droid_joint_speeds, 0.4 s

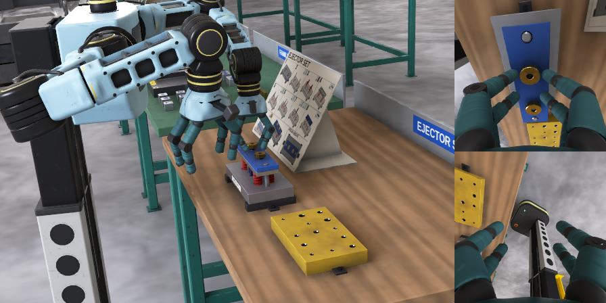R joints 99 118 -82 129 -75 108 -17, 245 -435 1117, -7 12 -99, -86 -52 0, 70, tips 19 -44 131, 19 43 131, -19 43 131, -19 -43 131. L joints 92 38 -110 117 -97 68 84, 381 85 948, 0 -8 -100, 100 6 0, 31, tips 19 24 131, 19 -24 131, -19 -23 131, -19 23 131. Torso joints 777. Base. Camera 227 -1545 1521, 5 94 -34, 99 -8 -8

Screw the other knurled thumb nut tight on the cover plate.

[0.00, 0.00, 0.00, 0.00, 0.00, 0.00, 0.00, 0.37, 0.000, 0.000, 0.000, 0.000, 0.000, 0.000, 0.000, 0.000, 0.000, 0.000, 0.000, 0.000, -0.09, 0.03, 0.08, 0.01, -0.19, 0.12, 1.97, 0.72, 0.000, 0.000, 0.000, 0.000, 0.000, 0.000, 0.000, 0.000, 0.000, 0.000, 0.000, 0.000, 0.001, 0.000, 0.000, 0.000]
